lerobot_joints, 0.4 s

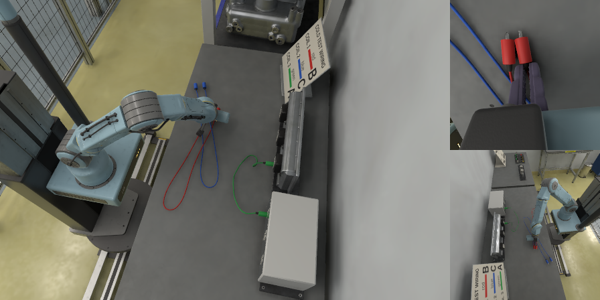R joints 2 44 42 113 -6 13 -56, 491 328 17, 8 55 -83, 99 -14 0, 6. Torso joints 463. Base. Camera 684 -445 1061, -10 50 -86, 98 19 0
{"j1.pos": 1.6, "j2.pos": 44.4, "j3.pos": 41.8, "j4.pos": 112.6, "j5.pos": -6.3, "j6.pos": 12.6, "j7.pos": -56.2, "grip.pos": 8, "t1.pos": 462.7, "forward.pos": 0.0, "left.pos": 0.0, "turn_left.pos": 0.0}

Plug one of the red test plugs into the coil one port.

{"j1.pos": 1.6, "j2.pos": 45.6, "j3.pos": 41.5, "j4.pos": 109.3, "j5.pos": -7.4, "j6.pos": 15.4, "j7.pos": -57.3, "grip.pos": 39, "t1.pos": 462.7, "forward.pos": 0.0, "left.pos": -0.2, "turn_left.pos": 0.0}
